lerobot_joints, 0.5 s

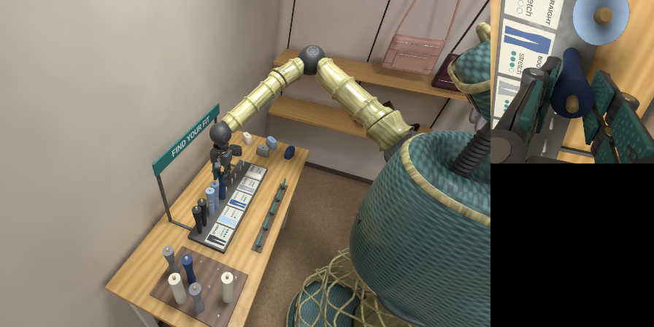R joints 115 36 51 104 -75 -63 -28, 742 -155 166, 1 0 -100, 100 -8 1, 34. Torso joints 720. Camera 413 579 963, 21 -71 -67, -95 -32 4
{"j1.pos": 114.7, "j2.pos": 35.9, "j3.pos": 51.5, "j4.pos": 103.9, "j5.pos": -74.8, "j6.pos": -63.4, "j7.pos": -27.9, "grip.pos": 30, "t1.pos": 719.9}

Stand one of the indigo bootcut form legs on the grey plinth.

{"j1.pos": 114.7, "j2.pos": 35.9, "j3.pos": 51.5, "j4.pos": 103.8, "j5.pos": -74.7, "j6.pos": -63.3, "j7.pos": -27.9, "grip.pos": 50, "t1.pos": 719.9}
